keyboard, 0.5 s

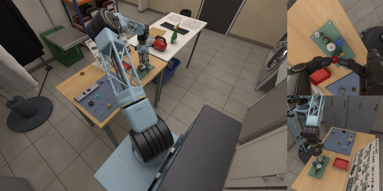R -9 753 944, 1 100 -2, 21 -2 -98, 16, tips 0 -22 158, 30 107 171, 0 17 160, -30 110 169. Base. Camera 863, 0 81 59, 100 0 0

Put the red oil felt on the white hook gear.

> d9 f55 w12 e1 x15
